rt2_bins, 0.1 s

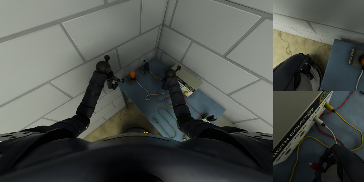R 558 -241 56, 57 27 -78, -54 -59 -60, 3, tips 18 34 106, 18 59 108, 6 45 62, -10 43 56, -22 42 51. L 483 120 167, 10 -67 -73, -1 -74 68, 37, tips 15 -11 113, 15 -83 115, 7 -44 74, -10 -40 66, -21 -39 59. Base. Head 0 62. Camera 115 0 744, 47 0 -88, 0 -100 0

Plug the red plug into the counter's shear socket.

0 132 128 123 132 127 122 255 128 129 128 128 128 128 128 128 128 128 128 128 128 128 128 128 128 128 128 128 128 156 128 128 128 128 128 128 128 128 128 128 128 128 128 128 128 128 128 128 128 128
